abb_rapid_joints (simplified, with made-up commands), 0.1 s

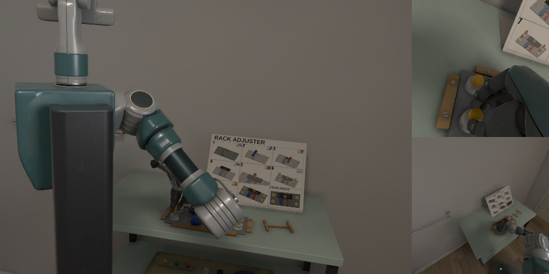R joints -49 23 31 135 16 -61 60, 266 -385 912, 18 16 -97, 60 -80 -2, 12, tips 15 33 125, 24 60 126, 6 61 126, -10 42 60, -22 40 54. Torso joints 814. Base. Camera -828 109 1478, 85 -47 -23, -47 -88 7
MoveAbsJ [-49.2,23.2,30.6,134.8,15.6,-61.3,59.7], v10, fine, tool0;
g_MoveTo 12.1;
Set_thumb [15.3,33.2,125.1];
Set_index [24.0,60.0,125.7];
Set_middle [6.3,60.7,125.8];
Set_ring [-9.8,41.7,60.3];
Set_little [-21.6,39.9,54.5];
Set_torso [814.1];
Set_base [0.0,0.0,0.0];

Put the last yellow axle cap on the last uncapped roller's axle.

MoveAbsJ [-49.1,23.0,30.3,134.1,15.3,-60.5,59.5], v30, fine, tool0;
g_MoveTo 0.0;
Set_thumb [15.5,40.2,123.2];
Set_index [22.8,56.5,124.8];
Set_middle [6.2,57.4,124.6];
Set_ring [-9.8,41.7,60.4];
Set_little [-21.4,39.8,54.5];
Set_base [0.0,0.1,0.0];
